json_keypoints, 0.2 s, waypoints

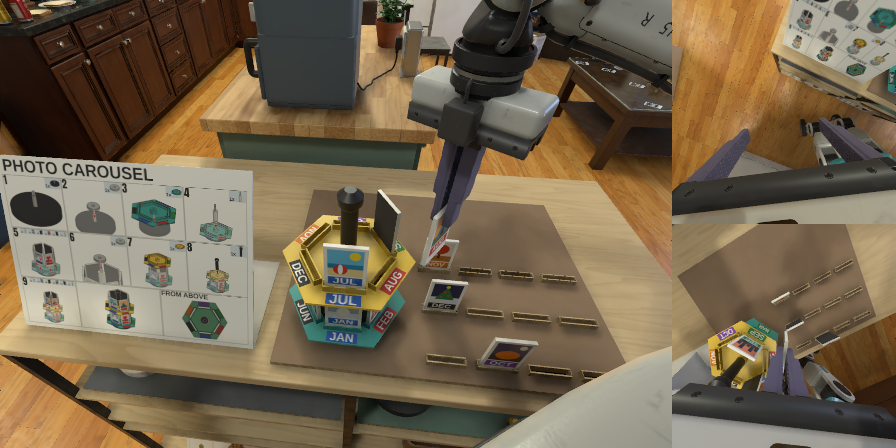R 371 -306 1059, -1 0 -100, -93 -37 1, 5. L 403 362 1176, 0 0 -100, 0 -100 0, 128. Base. Head -26 44. Camera 144 -36 1349, 65 -32 -69, -44 -90 0
{"right": {"points": [371.4, -305.6, 1178.7, 382.3, -301.5, 1058.6, 359.0, -310.7, 1058.8]}, "left": {"points": [402.5, 361.9, 1295.6, 402.5, 288.1, 1175.4, 402.6, 436.1, 1175.7]}, "base": [0.0, 0.0, 0.000], "head": [-0.454, 0.767]}

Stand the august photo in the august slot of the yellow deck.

{"right": {"points": [386.4, -236.1, 1180.9, 394.7, -232.2, 1060.9, 376.8, -241.0, 1061.0]}, "left": {"points": [402.6, 362.4, 1295.4, 402.6, 288.4, 1175.4, 402.6, 436.4, 1175.4]}, "base": [-0.2, 0.0, 0.000]}
